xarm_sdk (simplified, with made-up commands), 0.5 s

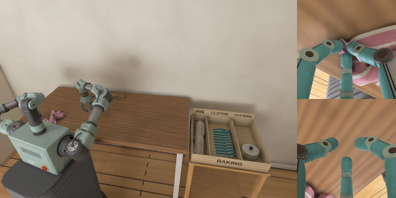R 498 68 969, 9 -2 -100, -97 -25 -8, 29, tips 0 -23 146, 19 11 147, -19 11 147. L 306 480 867, 0 0 -100, 98 -17 0, 9, tips 0 10 147, 12 -7 148, -11 -6 147. Base. Camera -457 -853 1880, 77 32 -55, 38 -93 -2
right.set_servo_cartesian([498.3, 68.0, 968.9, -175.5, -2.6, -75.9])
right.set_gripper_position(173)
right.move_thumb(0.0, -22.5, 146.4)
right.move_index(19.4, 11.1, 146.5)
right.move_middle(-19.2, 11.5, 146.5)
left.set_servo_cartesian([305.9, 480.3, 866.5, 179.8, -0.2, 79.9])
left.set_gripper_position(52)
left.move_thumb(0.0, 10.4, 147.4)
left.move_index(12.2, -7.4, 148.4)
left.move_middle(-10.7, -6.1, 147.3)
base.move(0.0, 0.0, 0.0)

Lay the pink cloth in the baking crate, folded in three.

right.set_servo_cartesian([498.7, 68.5, 968.6, -175.5, -2.5, -75.9])
right.set_gripper_position(174)
right.move_thumb(0.0, -23.3, 146.7)
right.move_index(19.2, 11.1, 146.6)
right.move_middle(-19.4, 11.6, 146.6)
left.set_servo_cartesian([306.5, 476.5, 863.5, 179.9, 0.0, 79.9])
left.set_gripper_position(0)
left.move_thumb(0.0, 10.5, 146.7)
left.move_index(10.0, -5.3, 147.0)
left.move_middle(-1.3, -0.6, 147.0)
base.move(-0.1, 0.0, 0.0)
